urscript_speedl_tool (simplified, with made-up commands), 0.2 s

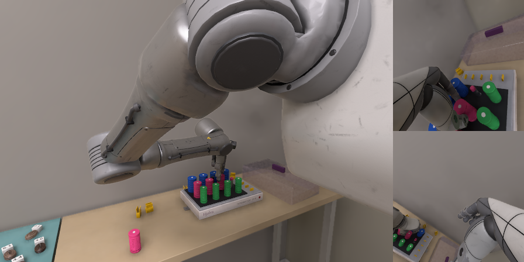R 247 -64 778, 0 100 0, -43 0 90, 104, tips 9 -10 133, 25 112 135, 7 113 135, -11 113 131. L 87 362 820, 0 100 0, -32 0 -95, 15, tips 15 -28 134, 16 -70 135, 7 -49 68, -11 -46 61. Base. Camera 466, -1 21 98, 100 2 0

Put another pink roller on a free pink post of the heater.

right: speedl(in_tool([0.000, 0.000, 0.000, 0.00, 0.00, 0.00]), a=5)
right: rq_move(0)
right: set_thumb([0.000, 0.000, 0.000])
right: set_index([0.000, 0.000, 0.000])
right: set_middle([0.000, 0.000, 0.000])
right: set_ring([0.000, 0.000, 0.000])
left: speedl(in_tool([-0.001, 0.000, 0.021, 0.00, 0.00, 0.00]), a=5)
left: rq_move(251)
left: set_thumb([-0.003, 0.055, 0.018])
left: set_index([-0.006, -0.047, 0.014])
left: set_middle([0.000, 0.000, 0.000])
left: set_ring([0.000, 0.000, 0.000])
set_base([0.000, 0.000, 0.00])
